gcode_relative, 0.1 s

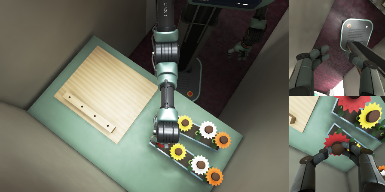R 616 -143 243, 3 4 -100, -21 98 3, 21, tips 0 -19 144, 12 19 146, -12 21 146. L 55 254 12, 0 3 -100, 1 -100 -3, 39, tips 0 29 145, 12 -28 147, -12 -28 147. Base. Camera 677 -223 1168, -25 -3 -97, -13 99 1

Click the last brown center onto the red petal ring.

T1 G91 G1 X-0.2 Y0.1 Z-5.0 A0.0 B0.0 C0.0 S6.7
T1 M100 (index) 0.0 -0.2 -1.2
T2 G91 G1 X-0.5 Y0.0 Z0.1 A0.0 B0.0 C0.0 S39.7
